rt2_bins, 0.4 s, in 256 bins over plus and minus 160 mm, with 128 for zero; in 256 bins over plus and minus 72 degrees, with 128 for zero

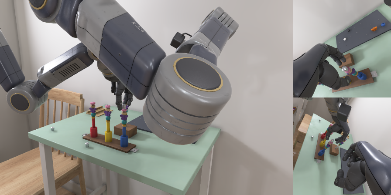R 359 -301 242, 6 16 -99, 34 92 17, 14, tips 17 27 106, 17 67 108, 6 44 74, -10 40 66, -21 39 59. L 377 -134 172, 3 0 -100, -98 -17 -3, 38, tips 15 -19 125, 24 -73 126, 6 -72 125, -10 -41 65, -22 -39 60. Base. Camera -215 -558 391, 84 47 -26, 49 -87 2

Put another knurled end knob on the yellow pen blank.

0 128 128 128 128 128 128 218 128 128 128 128 128 128 128 128 128 128 128 128 128 128 128 129 128 127 128 128 128 202 128 121 127 128 133 127 128 132 127 128 128 128 129 128 127 128 128 128
